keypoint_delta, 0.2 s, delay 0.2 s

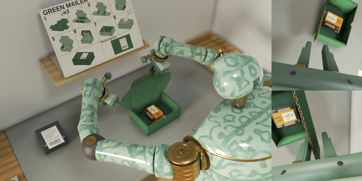R 71 974 1116, -20 95 24, -56 -31 77, 24. L -106 1031 973, 46 80 38, 72 -9 -69, 25. Base. Camera 1982, -1 70 71, 100 2 0

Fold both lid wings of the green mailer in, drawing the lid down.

R507472496501500498496497505 L500500500 B500500500
